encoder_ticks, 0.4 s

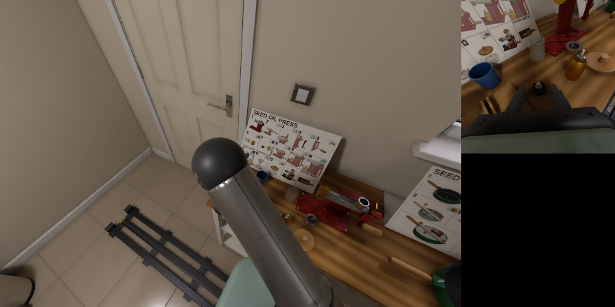R joints -70 51 -9 123 -68 50 -10, 363 228 860, 62 -54 -57, -65 -76 0, 51. Torso joints 579. Base. Head 29 49. Camera 1 189 1588, 57 32 -76, 49 -87 0
1252,2628,1948,3452,1269,2622,1934,51,579,0,0,2048,2382,2606

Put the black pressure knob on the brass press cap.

1265,2670,1928,3445,1226,2589,1971,51,579,0,0,2048,2382,2606
